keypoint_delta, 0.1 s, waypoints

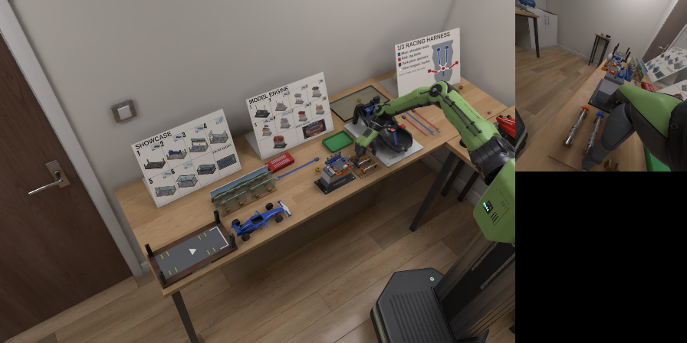R 489 1392 1239, 7 97 -24, -85 -7 -52, 71, tips 15 -12 123, 15 103 124, 6 43 74, -10 40 66. Base. Camera 1447, 0 77 64, 100 0 0

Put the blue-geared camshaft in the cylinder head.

R504515492491503515491504516t500500500i500502499m500500500r500500499 B500500500
